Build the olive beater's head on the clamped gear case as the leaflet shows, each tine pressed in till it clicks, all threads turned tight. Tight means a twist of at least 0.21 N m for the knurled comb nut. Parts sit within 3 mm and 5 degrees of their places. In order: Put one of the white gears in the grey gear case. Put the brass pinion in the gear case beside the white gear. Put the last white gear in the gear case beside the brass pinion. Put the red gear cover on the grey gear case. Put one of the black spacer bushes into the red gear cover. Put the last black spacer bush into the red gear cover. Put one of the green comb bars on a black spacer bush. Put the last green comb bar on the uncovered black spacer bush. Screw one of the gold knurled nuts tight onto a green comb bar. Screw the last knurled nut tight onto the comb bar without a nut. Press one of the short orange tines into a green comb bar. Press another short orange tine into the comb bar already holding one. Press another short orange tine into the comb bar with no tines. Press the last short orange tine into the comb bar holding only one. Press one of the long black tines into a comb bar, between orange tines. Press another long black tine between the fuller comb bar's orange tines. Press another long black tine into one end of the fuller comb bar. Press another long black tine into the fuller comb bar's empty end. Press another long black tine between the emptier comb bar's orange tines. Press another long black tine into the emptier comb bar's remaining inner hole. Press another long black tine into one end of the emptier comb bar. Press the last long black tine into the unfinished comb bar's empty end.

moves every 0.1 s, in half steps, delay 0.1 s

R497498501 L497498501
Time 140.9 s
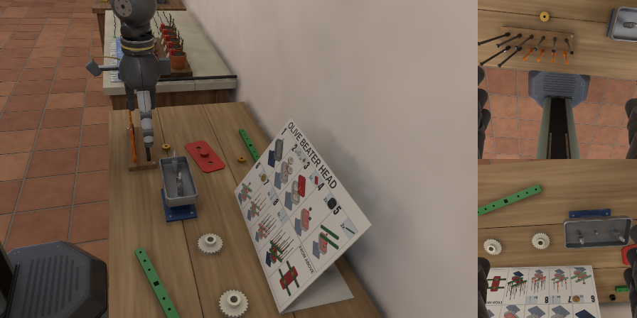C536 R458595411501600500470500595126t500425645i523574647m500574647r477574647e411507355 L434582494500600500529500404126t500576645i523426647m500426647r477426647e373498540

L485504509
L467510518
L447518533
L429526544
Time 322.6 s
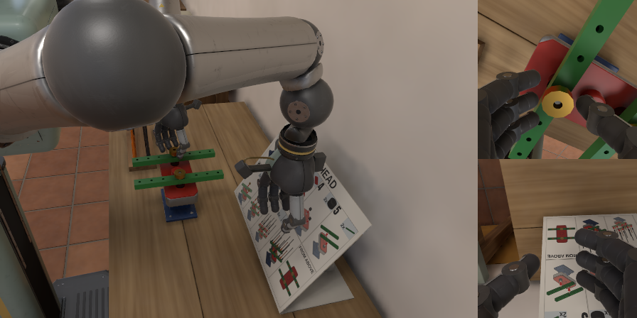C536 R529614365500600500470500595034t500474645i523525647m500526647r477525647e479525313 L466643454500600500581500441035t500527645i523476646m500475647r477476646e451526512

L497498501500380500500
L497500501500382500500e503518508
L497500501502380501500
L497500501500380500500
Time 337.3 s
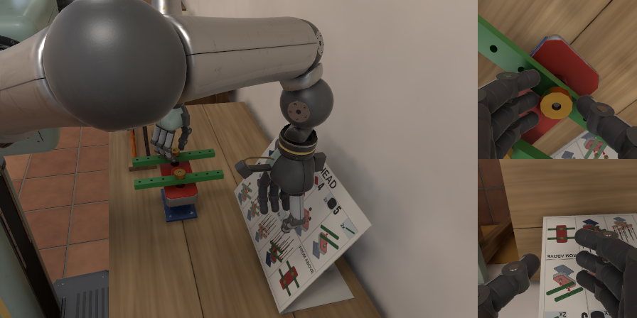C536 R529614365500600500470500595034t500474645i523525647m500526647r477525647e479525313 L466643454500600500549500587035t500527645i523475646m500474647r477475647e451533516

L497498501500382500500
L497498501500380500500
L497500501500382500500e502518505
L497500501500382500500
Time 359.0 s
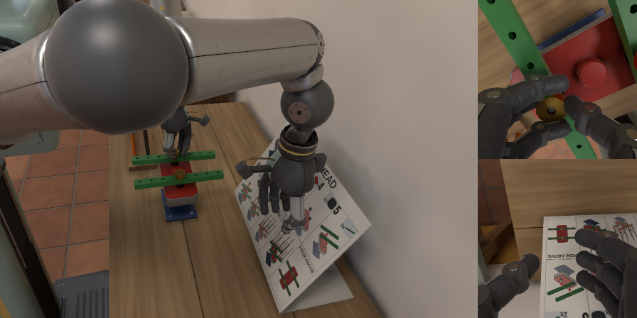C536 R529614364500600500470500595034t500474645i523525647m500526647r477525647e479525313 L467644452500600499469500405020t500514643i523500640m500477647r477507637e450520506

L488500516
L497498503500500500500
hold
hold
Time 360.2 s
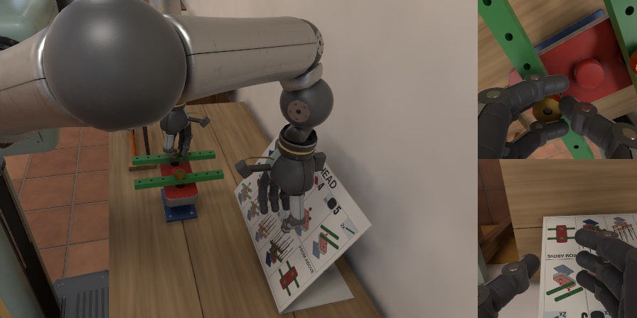C536 R529614365500600500470500595034t500474645i523525647m500526647r477525647e479525314 L467643451500600501471501404019t500510642i523500640m500474649r477505637e451520504

hold
Lt500474484i500503499m500534487r500500501
L495500506498504499500t500485493i500502500m500520495
L490500517497508501500t500499500i500499500m500502500r500499500
L485500524499508502500t500502500m500499500
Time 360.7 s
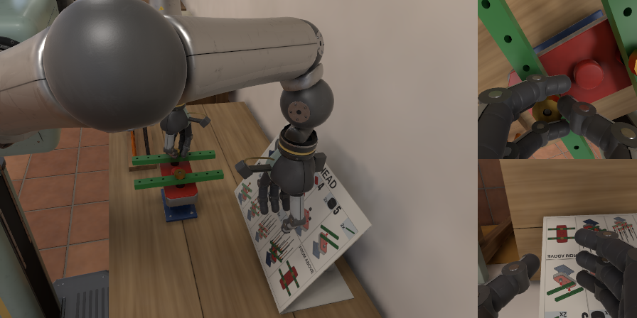C536 R529614365500600500470500595034t500474645i523525647m500526647r477525647e479525313 L467643451500600500469500405018t500509642i523502640m500474649r477507637e451520504

Lr500497501
Lt500499499i500497501m500498500
Lm500498500r500496501
L493500510t500498498i500495501m500495500r500494501
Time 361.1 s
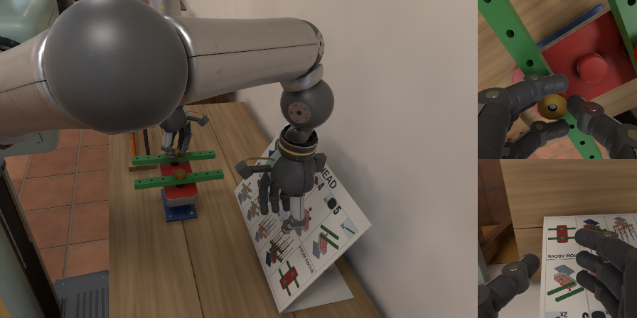C536 R529614365500600500470500595034t500474645i523525647m500526647r477525647e479525313 L466643453500600499467499406027t500518644i523499640m500473649r477505637e450520507

Lt500504499i500484504m500494499r500481506
Lt500510499i500479505m500493498r500474508
Lt500512499i500479504m500496498r500475507
Lt500512500i500486503m500499499r500483504
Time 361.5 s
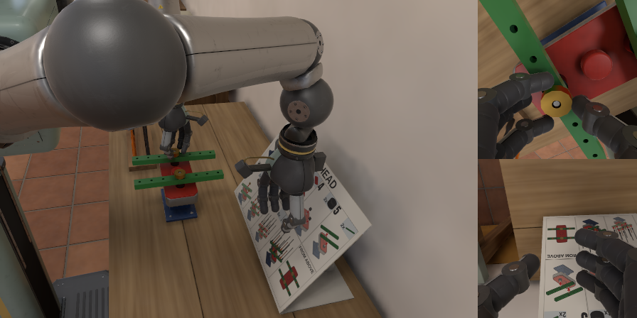C536 R529614365500600500470500595034t500474645i523525647m500526647r477525647e479525314 L466644454499600500467500406039t500524644i523484644m500467647r477486644e450520507

Lt500505501i500492502m500502500r500490502
L497498501t500501501i500496501m500503500
L497496501m500503500
L499484502500498500500i500498500m500503499
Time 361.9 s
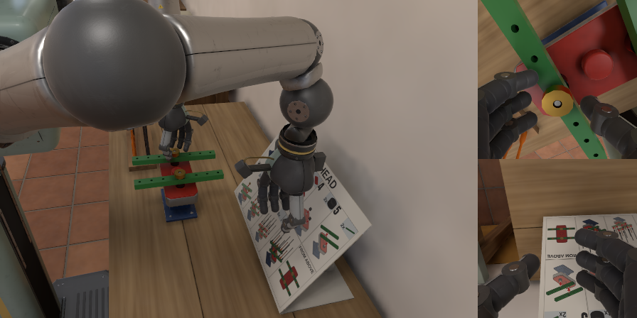C536 R529614365500600500470500595034t500474645i523525647m500526647r477525647e479525313 L466643454500600500467500406045t500531645i523473646m500468647r477473646e450520507

L499464502500496500500m500503499r500499500
L507450503500486500500m500503500
L525450507500472500500
L543464511500460500500
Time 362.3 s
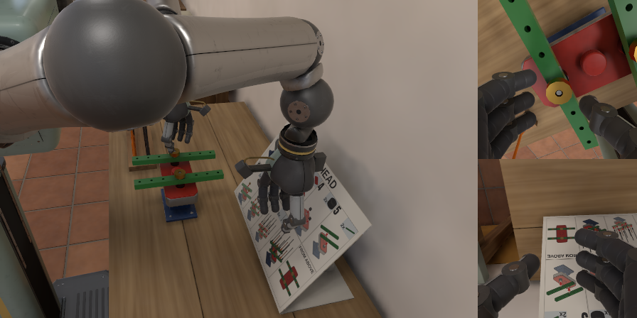C536 R529614365500600500470500595034t500474645i523525647m500526647r477525647e479525313 L467635455500600500474500403041t500530645i523472646m500471646r477472646e447516508

L560482514500448500500
L563506516500444500500e514520498
L556532517500450500500e525532494
L538544513501464498500
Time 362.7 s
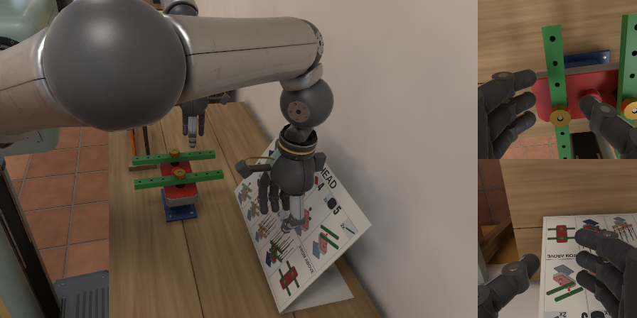C536 R529614365500600500470500595034t500474645i523525647m500526647r477525647e479525313 L480634457499600500512500401040t500530645i523472646m500472647r477472646e446517510

L516542508501484498500
L503530503
L499514502
hold
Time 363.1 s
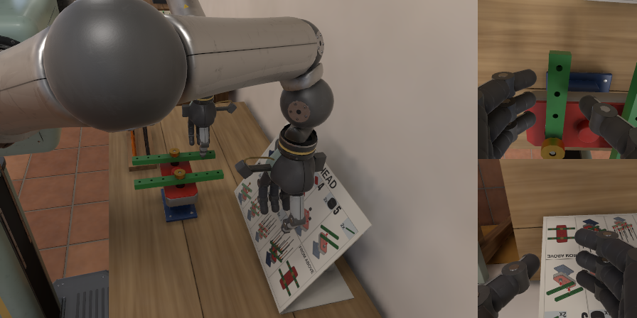C536 R529614365500600500470500595034t500474645i523525647m500526647r477525647e479525313 L484642459499600500523500403040t500530645i523472646m500472647r477472646e451523509

hold
L497514503500498500500t500499500i500501500m500502500r500501500
L497526503t500496500i500504500m500505500r500504500
L496528500t500492500i500508500m500508500r500508500
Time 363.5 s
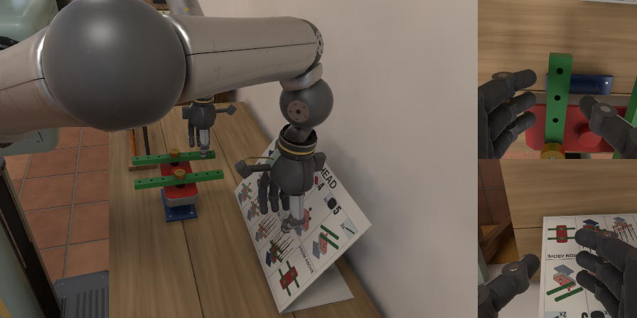C536 R529614365500600500470500595034t500474645i523525647m500526647r477525647e479525313 L484644459499600500524500403039t500530645i523472646m500473647r477472646e452524509

L497522501t500489500i500511500m500511500r500511500
L497512501t500488500i500511500m500507500r500511500
L497502501t500495500i500505500m500505500r500505500
Lt500495500i500504500m500504500r500504500
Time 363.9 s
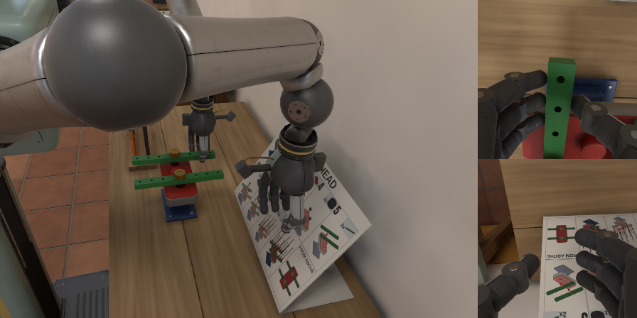C536 R529614365500600500470500595034t500474645i523525647m500526647r477525647e479525313 L484648459499600500524500403020t500520645i523483647m500482647r477483647e454528508

Lt500491496i500505498m500506498r500505498
L497498503501496498500t500480491i500510496m500511496r500511496
L496498505501492498500t500472485i500514494m500515494r500515494
L497498507500492500500t500473486
L496498509500492500500t500473486i500514495m500515494r500516494
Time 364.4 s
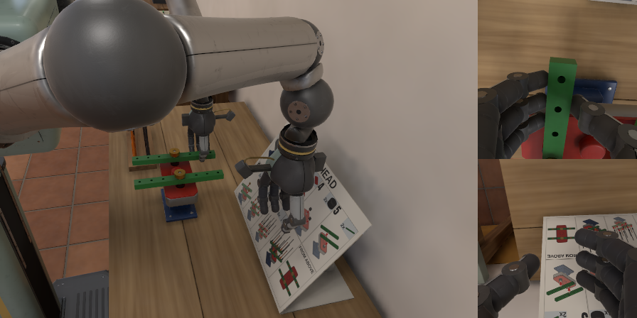C536 R529614365500600500470500595034t500474645i523525647m500526647r477525647e479525313 L484648459500600500527500404016t500518644i523485646m500484646r477484646e454528509

hold
hold
L495498506500498500500
hold
